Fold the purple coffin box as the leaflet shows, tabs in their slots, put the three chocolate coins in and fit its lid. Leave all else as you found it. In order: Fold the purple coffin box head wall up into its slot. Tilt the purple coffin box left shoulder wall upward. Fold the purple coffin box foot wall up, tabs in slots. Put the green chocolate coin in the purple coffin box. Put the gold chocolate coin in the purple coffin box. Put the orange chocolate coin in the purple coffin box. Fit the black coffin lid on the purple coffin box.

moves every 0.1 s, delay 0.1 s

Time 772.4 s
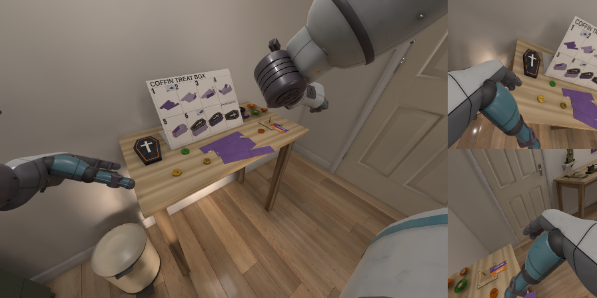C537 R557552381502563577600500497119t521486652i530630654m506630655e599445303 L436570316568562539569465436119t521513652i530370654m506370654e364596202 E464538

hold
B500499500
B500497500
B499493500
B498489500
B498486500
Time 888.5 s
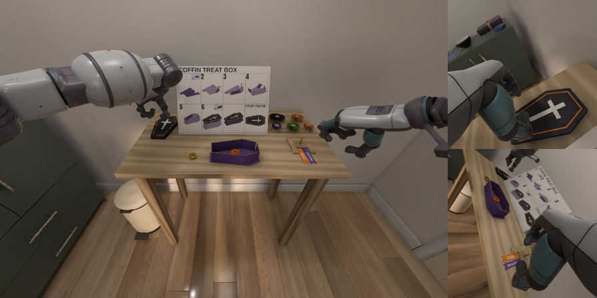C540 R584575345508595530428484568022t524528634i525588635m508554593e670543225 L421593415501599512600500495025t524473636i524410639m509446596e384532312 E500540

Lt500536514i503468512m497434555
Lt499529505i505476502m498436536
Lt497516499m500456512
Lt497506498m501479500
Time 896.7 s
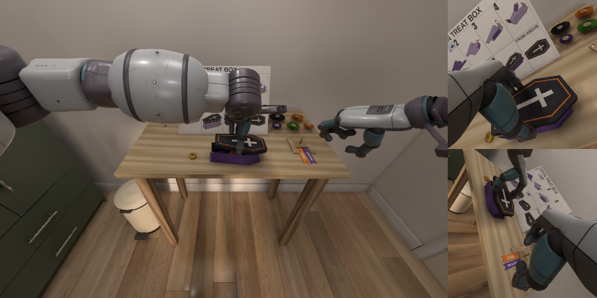C540 R584574345508595530428484568022t524528634i525588635m508554593e670543225 L511590368497600501506502400087t521494654i530385655m506387655e400523319 E500540

L495501500
L494501500
L494500500
L494500500
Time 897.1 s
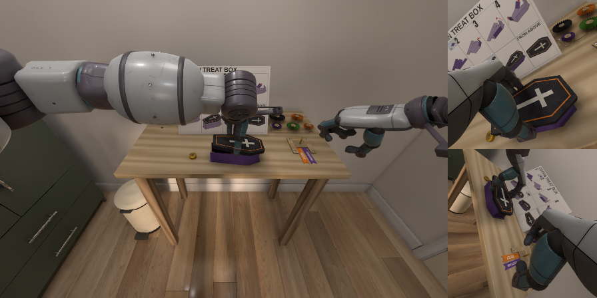C540 R584574345508595530428484568022t524528634i525588635m508554593e670543225 L509590368497600502506502400087t521494654i530385655m506387655e398524319 E500540

L494500500e494496497
L494500500
L494500500
L494501499500500499500
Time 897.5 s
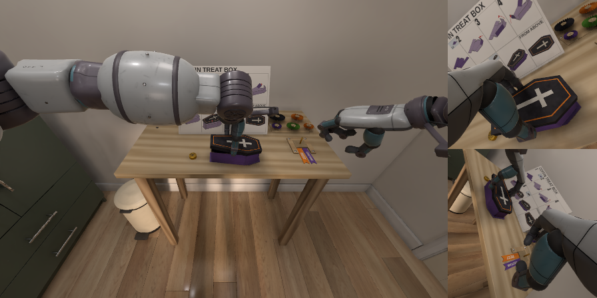C540 R584574345508595530428484568022t524528634i525588635m508554593e670543225 L506590368497600502506502400087t521494654i530385655m506387655e396523318 E500540

L495503499500500497500
L496504500500500497500
L496504500500500497500
L497503500500500496500
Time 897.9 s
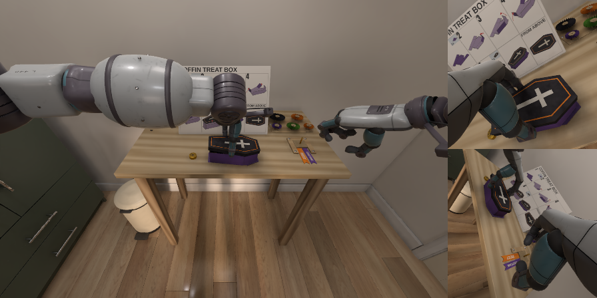C540 R584574345508595530428484568022t524528634i525588635m508554593e670543225 L505592368500600502506502400087t521494654i530385655m506387655e393524316 E500540

L498504500500500496500
L498504500501500496500
L498504500501500496500
L498503500500500497500
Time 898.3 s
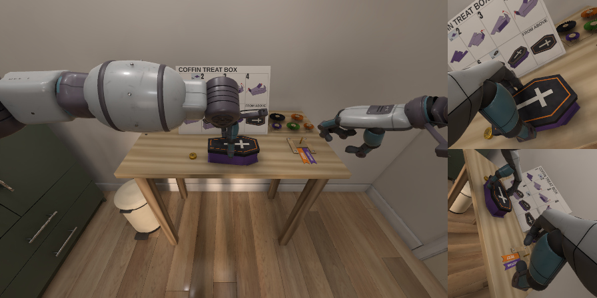C540 R584574345508595530428484568022t524528634i525588635m508554593e670543225 L504593368506600503506502400087t521494654i530385655m506387655e389527315 E500540

L498503500500500497500
L499503500500500497500
L499504500500500497500
L499504500500500497500
